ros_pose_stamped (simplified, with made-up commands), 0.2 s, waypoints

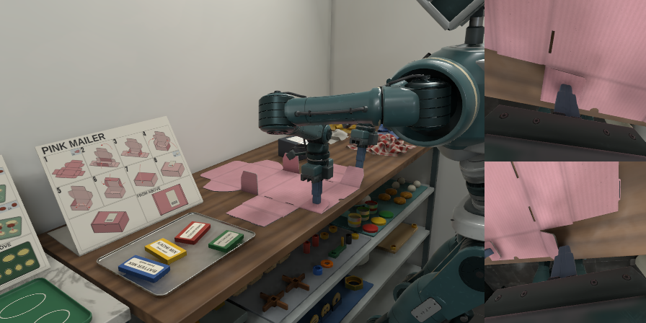R 384 -190 835, 0 24 -97, -2 -97 -24, 0. L 392 75 801, 0 1 -100, 0 -100 -1, 0. Base. Camera -241 1124 1340, 63 -71 -32, -76 -65 -4
right_pose: {position: {x: 0.3842, y: -0.1898, z: 0.8353}, orientation: {x: -0.993, y: 0.011, z: -0.001, w: 0.121}}
right_gripper: {position: 0.0000}
left_pose: {position: {x: 0.3915, y: 0.0755, z: 0.8012}, orientation: {x: -1.000, y: -0.001, z: -0.001, w: 0.007}}
left_gripper: {position: 0.0000}
base: {forward: 0.0000, left: 0.0000, turn_left: 0.000}

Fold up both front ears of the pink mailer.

right_pose: {position: {x: 0.3857, y: -0.1654, z: 0.8446}, orientation: {x: -0.988, y: 0.007, z: 0.002, w: 0.151}}
right_gripper: {position: 0.0009}
left_pose: {position: {x: 0.3906, y: 0.0732, z: 0.7952}, orientation: {x: -1.000, y: 0.000, z: 0.001, w: 0.001}}
left_gripper: {position: 0.0009}
